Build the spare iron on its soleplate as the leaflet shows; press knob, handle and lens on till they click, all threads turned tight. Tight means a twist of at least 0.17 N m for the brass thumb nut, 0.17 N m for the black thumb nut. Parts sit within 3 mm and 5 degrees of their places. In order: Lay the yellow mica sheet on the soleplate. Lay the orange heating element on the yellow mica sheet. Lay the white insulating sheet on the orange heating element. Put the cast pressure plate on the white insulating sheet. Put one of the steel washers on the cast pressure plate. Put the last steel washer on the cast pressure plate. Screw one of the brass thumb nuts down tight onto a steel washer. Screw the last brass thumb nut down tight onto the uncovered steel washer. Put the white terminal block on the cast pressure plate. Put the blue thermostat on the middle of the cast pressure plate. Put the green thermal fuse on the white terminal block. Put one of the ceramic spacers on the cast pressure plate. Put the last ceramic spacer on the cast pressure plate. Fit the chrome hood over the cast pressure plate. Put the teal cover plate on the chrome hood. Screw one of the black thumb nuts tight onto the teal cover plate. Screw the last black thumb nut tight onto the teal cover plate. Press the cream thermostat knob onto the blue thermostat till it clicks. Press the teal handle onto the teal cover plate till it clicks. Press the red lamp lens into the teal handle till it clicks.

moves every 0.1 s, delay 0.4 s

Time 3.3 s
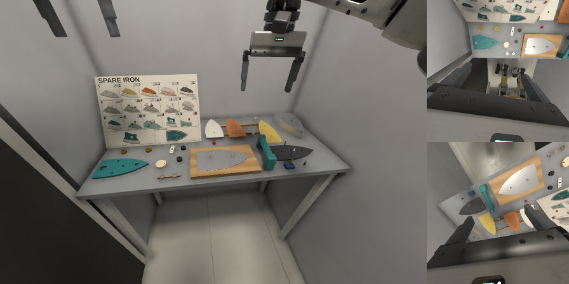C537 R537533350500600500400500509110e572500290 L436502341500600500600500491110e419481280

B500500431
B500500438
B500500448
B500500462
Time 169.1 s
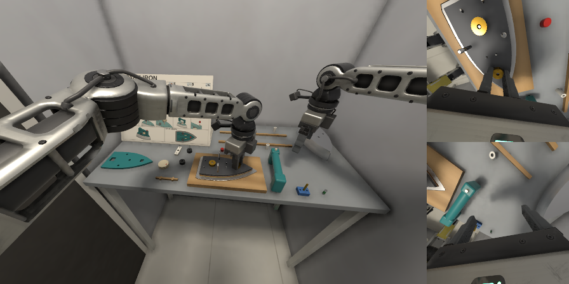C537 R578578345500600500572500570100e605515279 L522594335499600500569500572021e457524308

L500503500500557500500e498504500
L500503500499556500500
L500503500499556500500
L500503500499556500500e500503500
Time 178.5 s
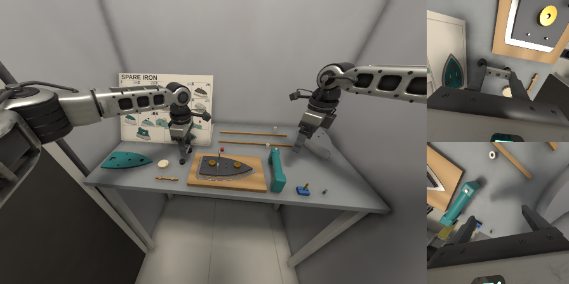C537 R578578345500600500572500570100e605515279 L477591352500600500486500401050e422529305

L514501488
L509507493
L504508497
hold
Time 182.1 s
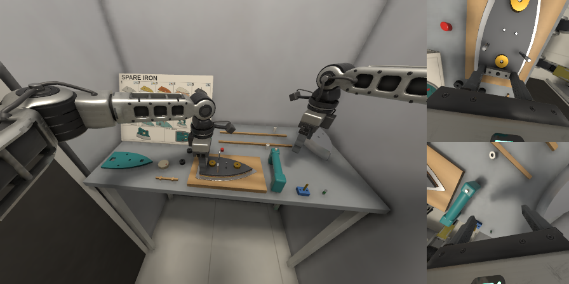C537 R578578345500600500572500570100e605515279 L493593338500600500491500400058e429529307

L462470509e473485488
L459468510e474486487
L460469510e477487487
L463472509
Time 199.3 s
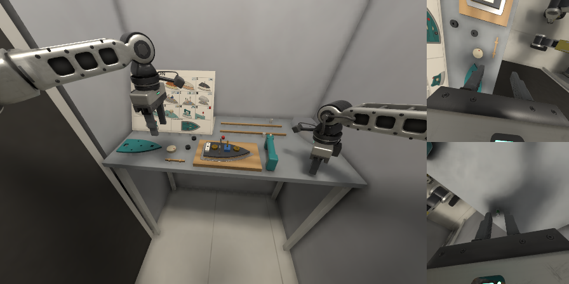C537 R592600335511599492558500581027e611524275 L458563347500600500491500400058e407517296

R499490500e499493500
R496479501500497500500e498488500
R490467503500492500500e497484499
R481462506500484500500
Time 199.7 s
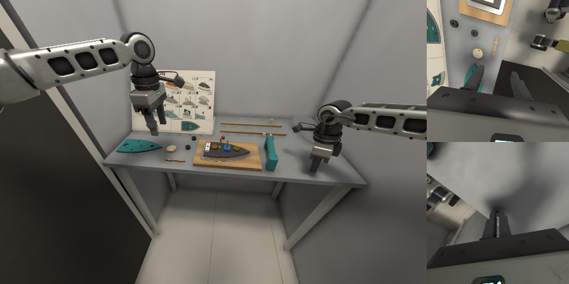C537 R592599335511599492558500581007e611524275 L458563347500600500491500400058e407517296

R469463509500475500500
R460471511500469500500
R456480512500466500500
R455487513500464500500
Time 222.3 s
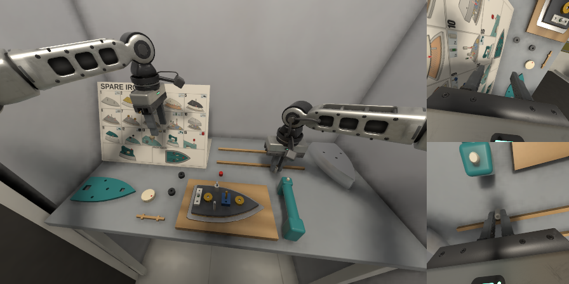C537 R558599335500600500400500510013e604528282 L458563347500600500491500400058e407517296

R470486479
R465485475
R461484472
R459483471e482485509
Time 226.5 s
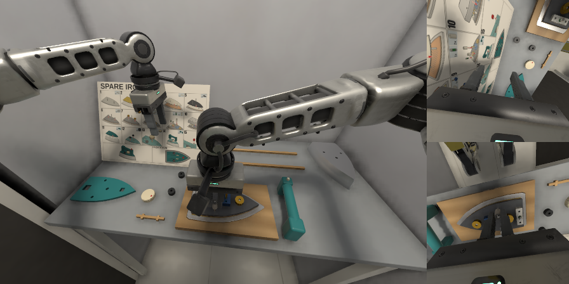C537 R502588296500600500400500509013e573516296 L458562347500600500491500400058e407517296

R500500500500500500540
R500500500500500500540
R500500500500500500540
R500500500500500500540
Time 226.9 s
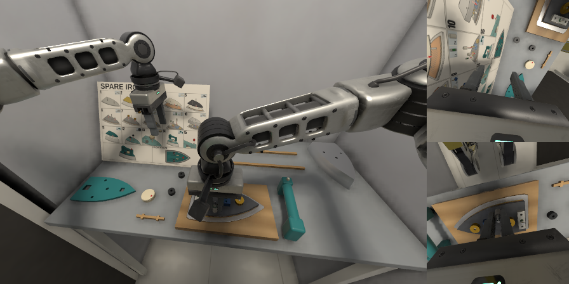C537 R502591296500600500400500509013e572517296 L458562347500600500491500400058e407517296

R500500500500500500540
R500500500500500500521
hold
hold
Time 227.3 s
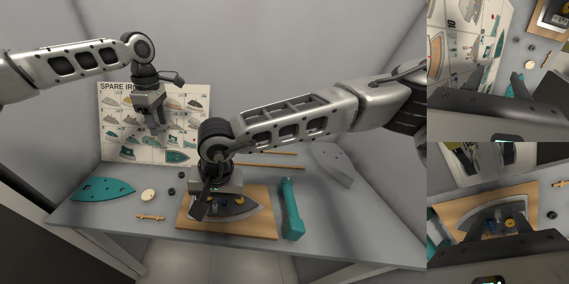C537 R503591296500600500400500509074e572517296 L458562347500600500491500400058e407517296

R500497501
R501490502500501500500
R506484509500507500500
R514481520500515500500
R521485530500523500500
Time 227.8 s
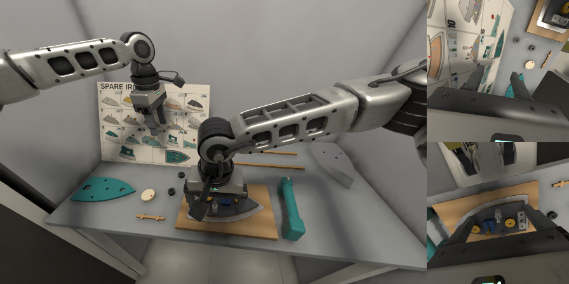C537 R503591296500600500400500509110e572517296 L458562347500600500491500400058e407517296

R525492537500528500500
R529498541500532500500
R532501544500534500500
R535501543500535499500e513500495
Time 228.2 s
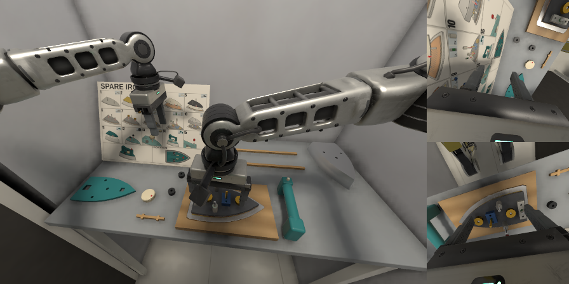C537 R505585300500600500402500520110e576515295 L458562347500600500491500400058e407517296

R536500540500536499500e513499494
R538500536501536500500e514500494
R540501532501536500500
R542501529500536500500
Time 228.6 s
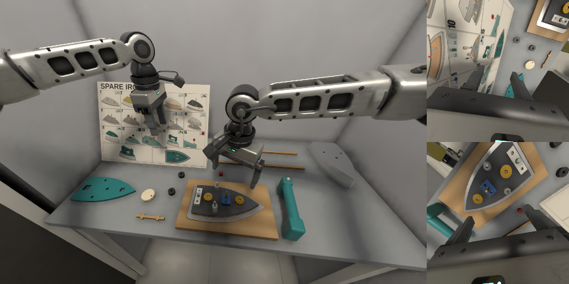C537 R517583317499600500421500562110e584515292 L458562347500600500491500400058e407517296

R543501525500536500500
R544500523500536499500
R545500521500536499500
R546500519501536500500
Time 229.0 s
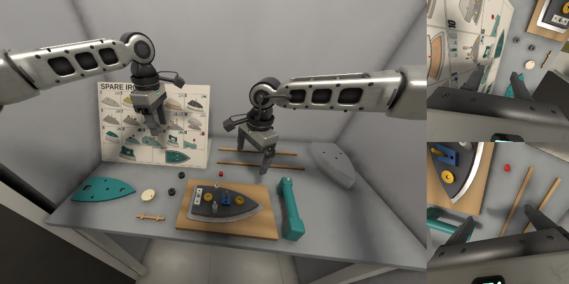C537 R534584333500600500464500593110e590516289 L458563347500600500491500400058e407517296

R547501517501536500500
R548500514500536500500
R550501511500536500500e510500493
R552501506500536499500
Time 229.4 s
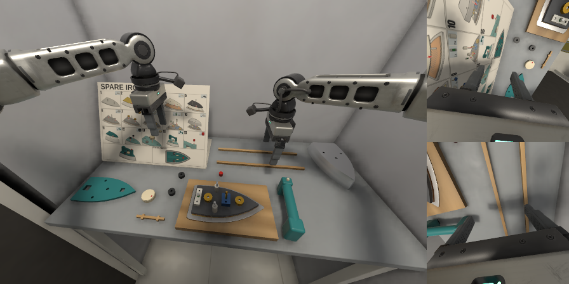C537 R553584343500600499518501598110e596517287 L458563347500600500491500400058e407517296

R553500503500536499500
R554499499500536500500
R555500495500535500500
R550500494500531499500
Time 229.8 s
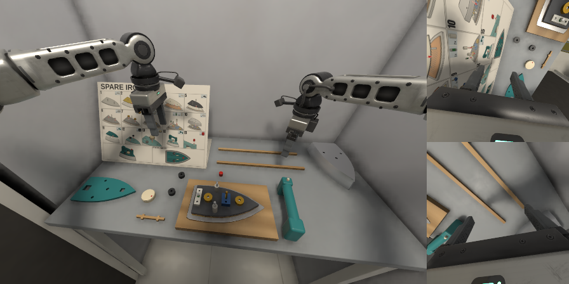C537 R574584349499600500566501575110e601518283 L458563347500600500491500400058e407517296

R541501495500526499500
R533502497500521500500
R528503497500517500500
R521506497500512499500
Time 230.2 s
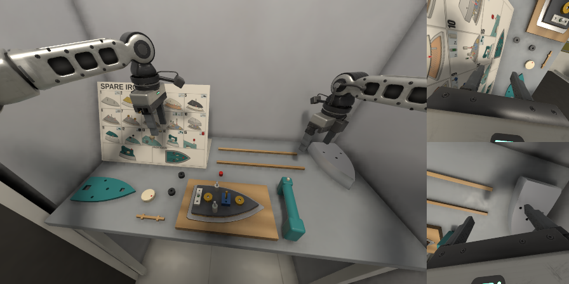C537 R597584349500600500595501530110e607520278 L458563347500600500491500400058e407517296

R512510498500507499500
R506509500500504500500
hold
hold
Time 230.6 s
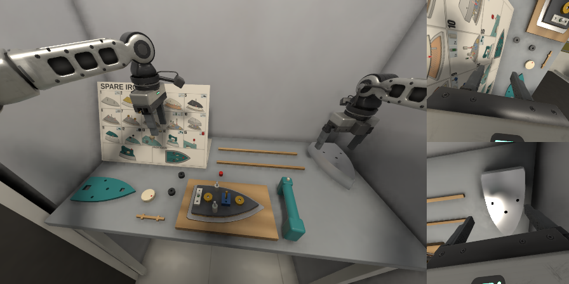C537 R612584347500600500600500497110e610521276 L458563347500600500491500400058e407517296

R499500500
hold
hold
R500504500
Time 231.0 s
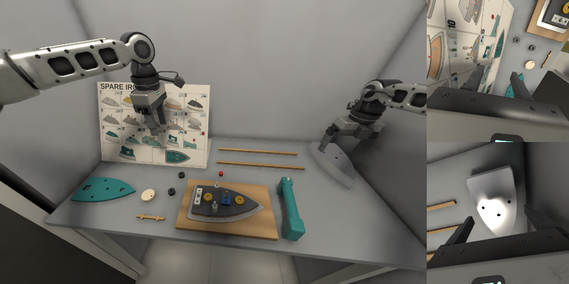C537 R616588347500600500599500489110e610523276 L458563347500600500491500400058e407517296

R499508500500499500500
R499514499
R499516499
R500514500
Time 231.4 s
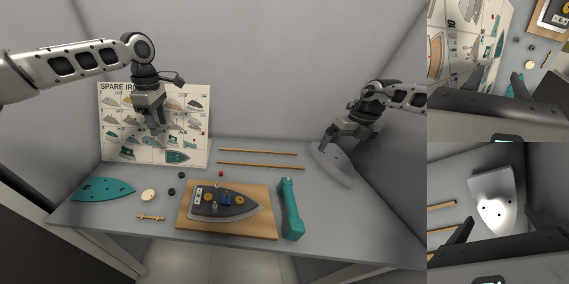C537 R616588347500600500599500489110e610523276 L458563347500600500491500400058e407517296

R500509500
R500504501
hold
R500500500
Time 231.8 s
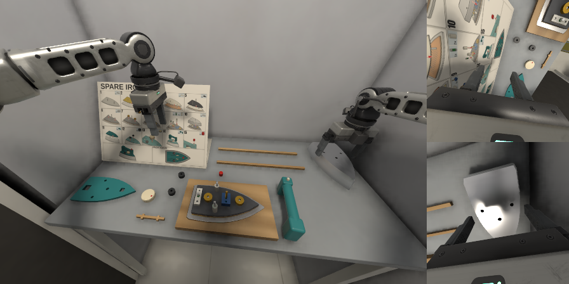C537 R615594347500600500600500490110e610525276 L458563347500600500491500400058e407517296

hold
hold
R500500500500500500470
hold
hold
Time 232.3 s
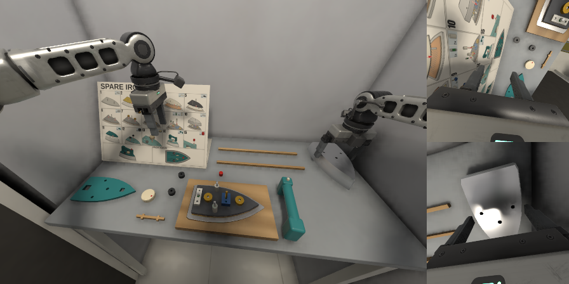C537 R615595347500600500600500490110e610526276 L458563347500600500491500400058e407517296

hold
R500499500
R500493500
R499485500
R496471500500499500500e500485496
R491460500500497500500e499479495
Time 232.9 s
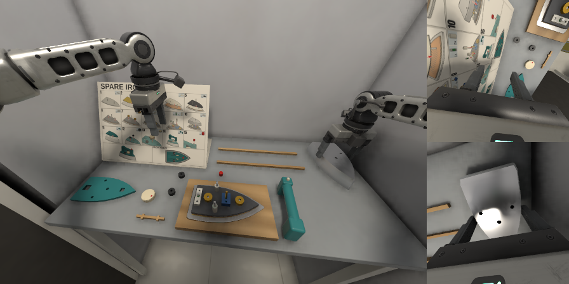C537 R615595347500600500600500490097e610526276 L458563347500600500491500400058e407517296

R480456500500494500500e497477497
R468460500500491500500
R458470500500487500500
R451482499500485500500
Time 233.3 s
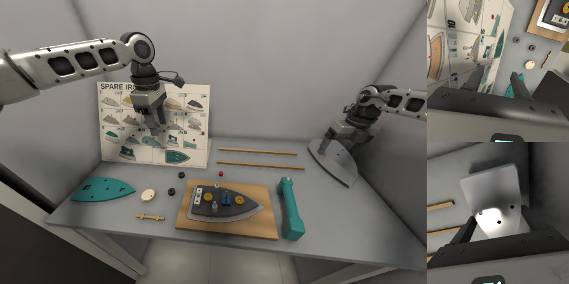C537 R615589347500600500600500491097e610523276 L458563347500600500491500400058e407517296

R446492498500484500500
R445497497500484500500
R446499494500483501500
R447499491500482501500e488492508
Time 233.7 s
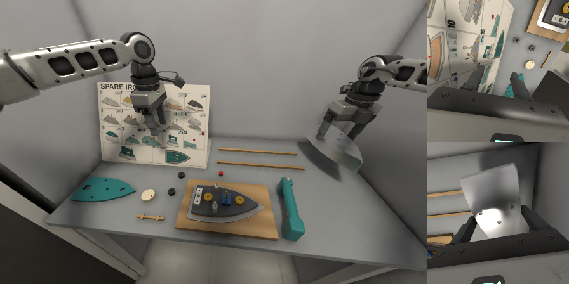C537 R602573347500600500600500504097e609515275 L458563347500600500491500400058e407517296

R447499486500482500500
R448499482500482500500
R451500478499481500500
R453500476499481501500
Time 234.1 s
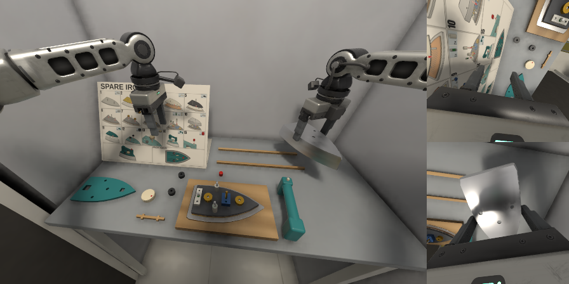C537 R579570345500600500596499528097e605512278 L458563347500600500491500400058e407517296

R453500473500482501500
R454499472500482500500
R456499470500481500500e485491506
R457499467500481500500
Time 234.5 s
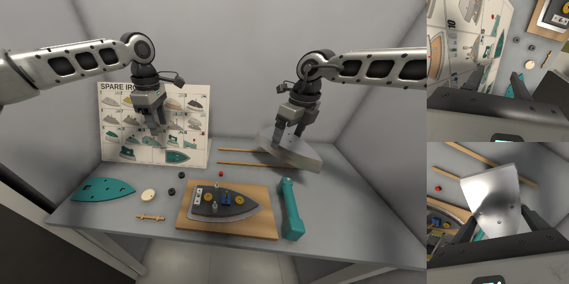C537 R557570338501600500584499554097e600509280 L458563347500600500491500400058e407517296

R460499463500482500500
R462499460499482501500
R466500458499482501500
R469500456499483500500
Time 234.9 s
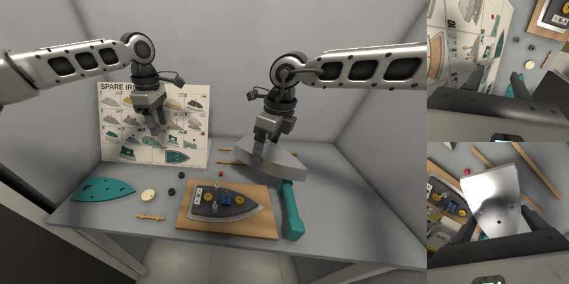C537 R537570326501600500566499575097e595506283 L458563347500600500491500400058e407517296

R472499454500484500500
R474499455500485500500e481490503
R479500461500487500500e482490502
R483500469499489500500e484493503
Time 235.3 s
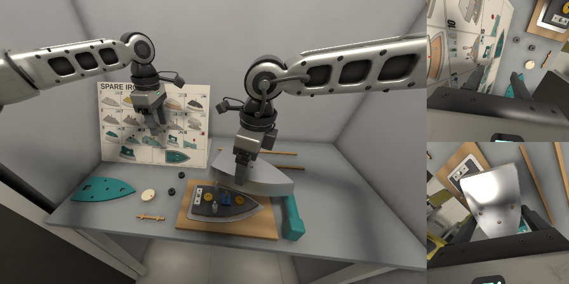C537 R521570309500600500544500590097e588503286 L458563347500600500491500400058e407517296

R486501475499491501500
R488504479499493501500
R492508486500495500500
R496510492
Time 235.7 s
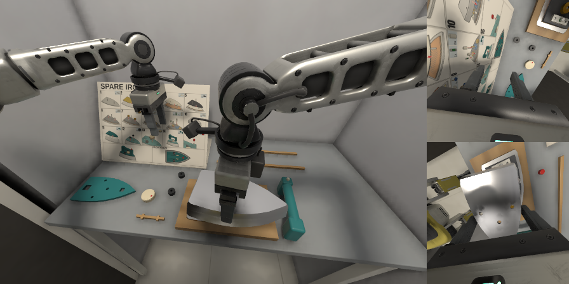C537 R510570290501600501522499597097e580499287 L458563347500600500491500400058e407517296

R499506497
hold
hold
hold
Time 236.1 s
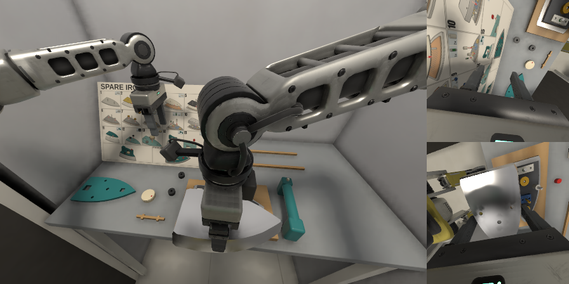C537 R505572281500600500511500599097e574499289 L458563347500600500491500400058e407517296

R500500500
hold
R500500500
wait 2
R501500507
R501500516
R503500526
R504499532
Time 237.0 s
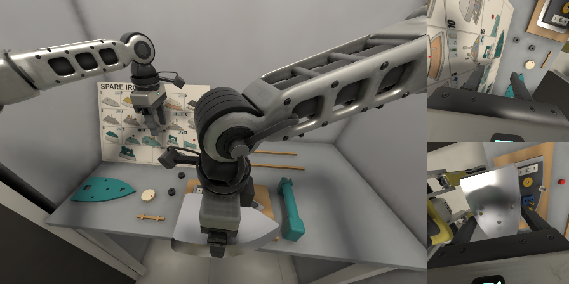C537 R505574280500600500511500599097e573499289 L458563347500600500491500400058e407517296

R504499534
R503500531
R502501525
R502503519
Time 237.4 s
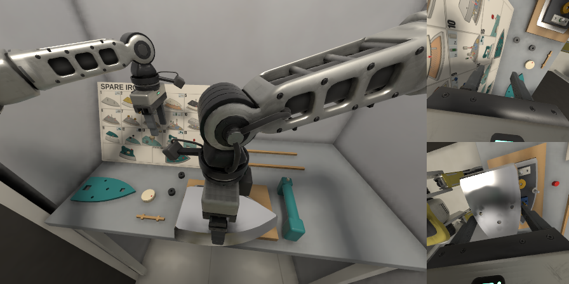C537 R505574287500600500511500599097e575501290 L458563347500600500491500400058e407517296

R501510511
R500517505
R500521502e497507503
R500521500e497507503
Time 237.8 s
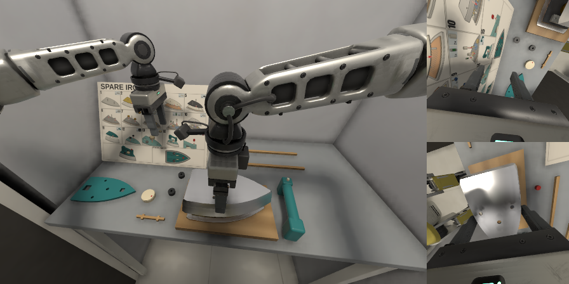C537 R507574300500600500511500599097e577505291 L458563347500600500491500400058e407517296

R500517499e498506503
R500511499
R500508500
R500507500
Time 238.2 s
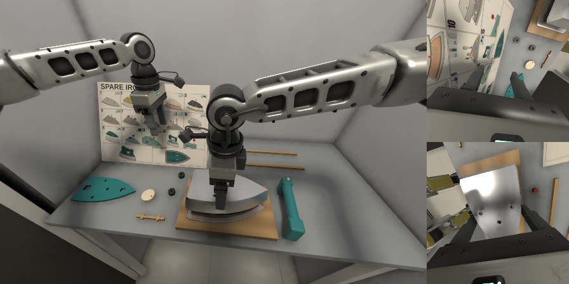C537 R507581303500600500511500599097e576508292 L458563347500600500491500400058e407517296

R500504500
hold
hold
hold
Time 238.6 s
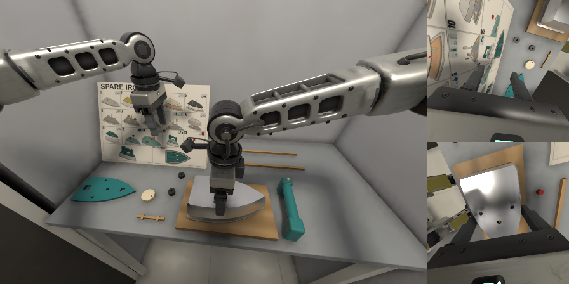C537 R507587303500600500511500599097e575510293 L458563347500600500491500400058e407517296

hold
R500503500
R500507500
R500508500
R500507500
hold
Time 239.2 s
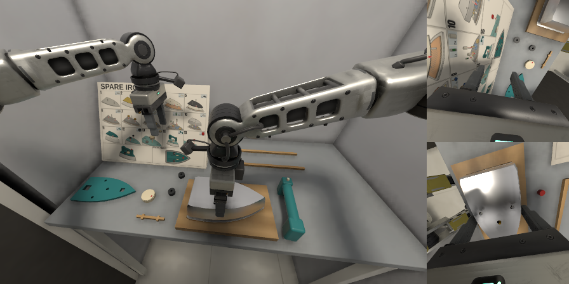C537 R507588303500600500511500599097e575511294 L458563347500600500491500400058e407517296

hold
hold
R500500500500500500513
hold
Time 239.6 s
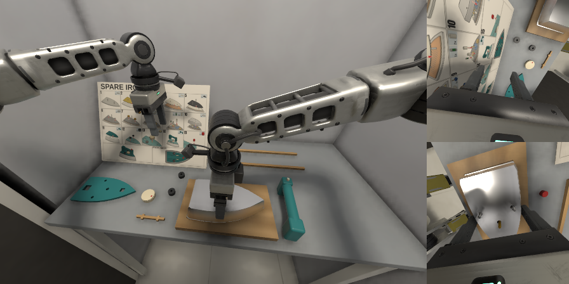C537 R507591303500600500511500599097e575512294 L458563347500600500491500400058e407517296

hold
hold
R500497500
R500492500
R503486502500502500500
